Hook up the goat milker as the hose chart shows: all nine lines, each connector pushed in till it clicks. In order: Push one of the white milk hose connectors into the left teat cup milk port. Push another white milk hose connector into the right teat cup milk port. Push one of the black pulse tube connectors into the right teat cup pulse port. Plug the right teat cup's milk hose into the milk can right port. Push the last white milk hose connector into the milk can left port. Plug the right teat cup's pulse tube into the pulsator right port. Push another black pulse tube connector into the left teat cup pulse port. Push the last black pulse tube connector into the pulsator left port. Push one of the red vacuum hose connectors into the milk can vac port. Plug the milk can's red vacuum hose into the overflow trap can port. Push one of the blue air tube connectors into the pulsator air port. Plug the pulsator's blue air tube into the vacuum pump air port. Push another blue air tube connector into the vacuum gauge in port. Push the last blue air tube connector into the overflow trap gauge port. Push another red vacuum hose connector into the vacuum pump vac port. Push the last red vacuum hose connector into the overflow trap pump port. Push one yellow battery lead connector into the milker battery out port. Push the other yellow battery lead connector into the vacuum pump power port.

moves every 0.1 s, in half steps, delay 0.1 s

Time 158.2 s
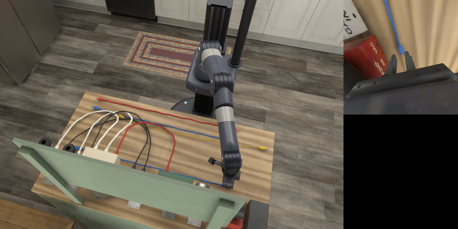C557 R561811356509599495525502597024e552736443

R506536508
R506544504
R504538498502500500500
R502526498
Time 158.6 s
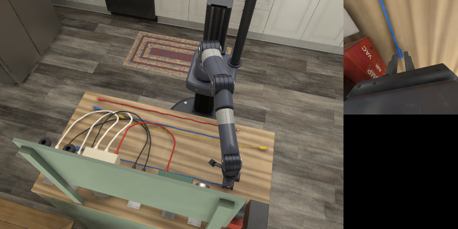C557 R562819357509600496526501597021e552740441

R500516498500500498500
R500506502498500494500
R500500506498500490500
R500496508498500486500
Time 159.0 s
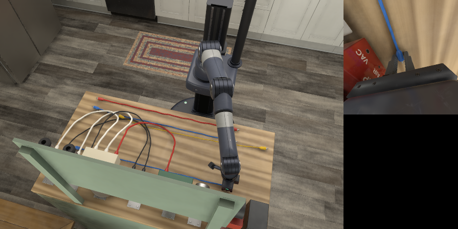C557 R563822356513599496526501597021e551740441

R500498508498500480500
R498498506495500476500
R498498506493500474500
R500498508491500472500
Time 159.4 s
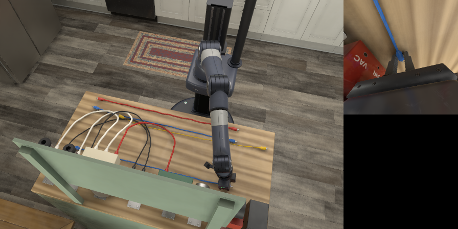C557 R563822357529595492526500597021e546737442

R502498508491500470500
R500498508491500468500
R500498506491500468500
R498498502494500480500
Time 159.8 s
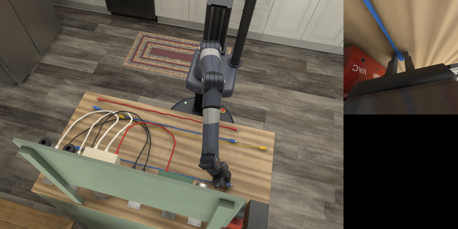C557 R563822359550585486526500596021e540735443

R498502500
hold
R500498500
hold
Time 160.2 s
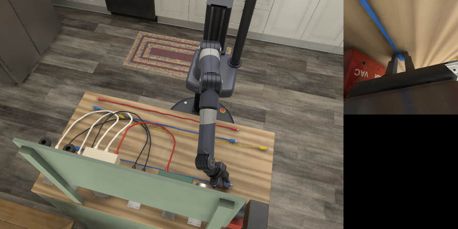C557 R563822358553584486526500597021e539736443

hold
hold
R498498502500500500479
hold
hold
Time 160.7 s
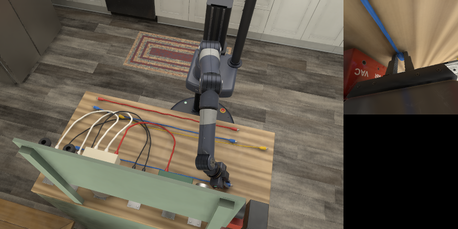C557 R563822358552584486526500597016e539736443

hold
R502486506
R506460510
R512428516500504500500
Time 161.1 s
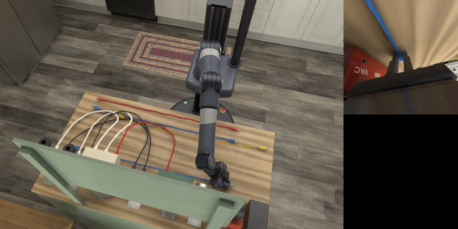C557 R564819359552584486526500596016e540733444

R517398524500508500500
R519382528500510500500
R521378528500512500500
R521382528502512500500
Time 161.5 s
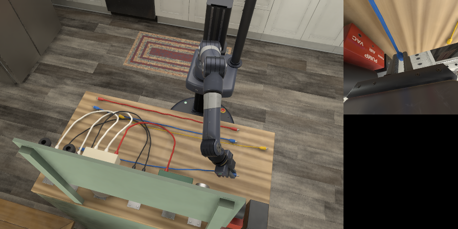C557 R568794364551584481534500594016e543715454

R521380528502512500500
R521380528500512500500
R521382528500512500500
R521380528500514498500
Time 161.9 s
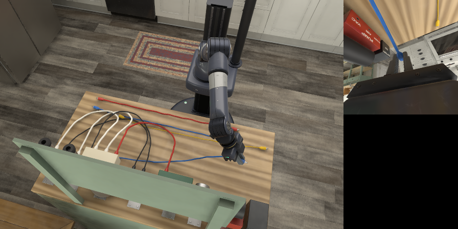C557 R573768369549584477543500590016e546701466

R519378528500514498500
R519378530496512492500
R521376528490512482500
R521376528485514476500
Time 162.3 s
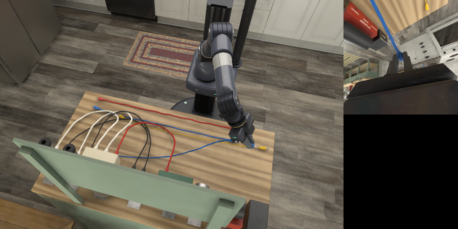C557 R577741374552579468552500585016e547692478

R521376530483514476500
R523376530483514476500
R523378528483512476500
R521378528481512476500
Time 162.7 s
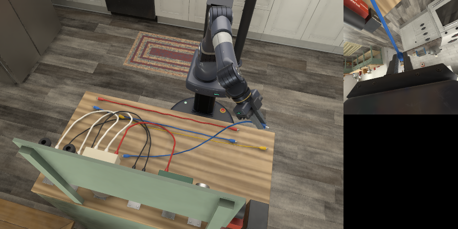C557 R582714380561564453561500579016e547685492

R521376528479514476500
R521374530479514476500
R521374530479514476500
R521374528480514478500
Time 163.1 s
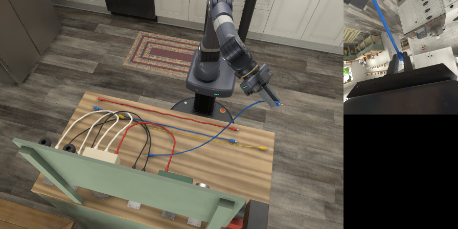C557 R587686386564545438569500572016e548681505

R521374528478514478500
R521372528476514479500
R521372528476514479500
R521372528476514479500
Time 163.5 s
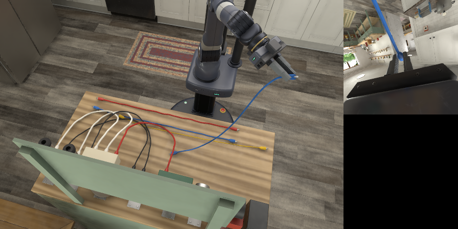C557 R592659391563523425577500564016e549679513

R521372528474514481500
R519376528474514481500
R517374528474514481500
R486414522482514488500
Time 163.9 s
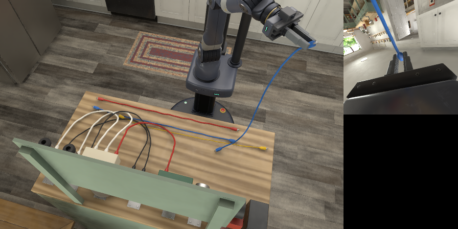C557 R597630397556498417583500556016e550679515

R440492509498514498500
R406548500510514506500
R398574494516514510500
R400584490518516510500
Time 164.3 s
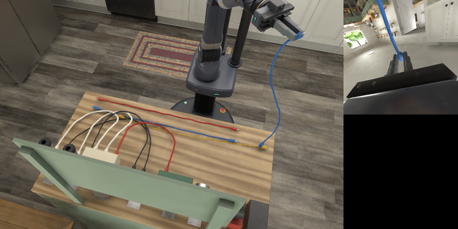C557 R580636398547503412588500547016e548678523

R400590490520516510500
R402588492522514510500
R402590490522514510500
R404590490522516510500
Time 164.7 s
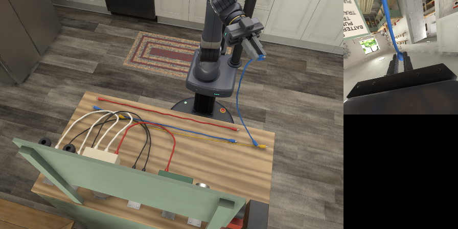C557 R558656396536520409593500537016e548678527

R408588492522516508500
R408592492522516508500
R410592492522514508500
R410594492524514507500
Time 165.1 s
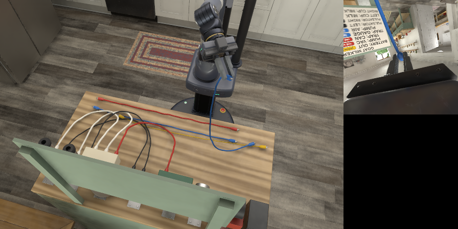C557 R538676394524536410596500526016e547678525

R412596492524516505500
R414596492524516503500
R416596492524514503500
R416600494524514505500
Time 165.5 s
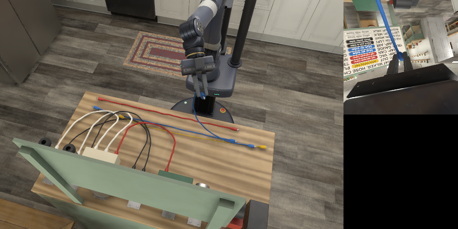C557 R519698392513553416599499515016e544678519

R420602494524514503500
R426602494526516501500
R428610494528516501500
R436610495526514501500
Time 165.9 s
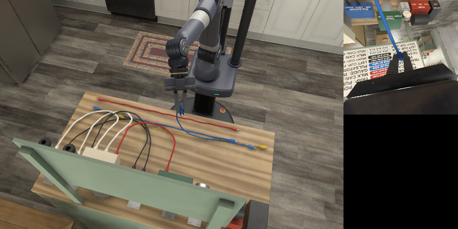C557 R502721390504569427600499504016e538680509

R444612497526514501500
R448616497528516501500
R454616495526514499500
R458616497518514500500
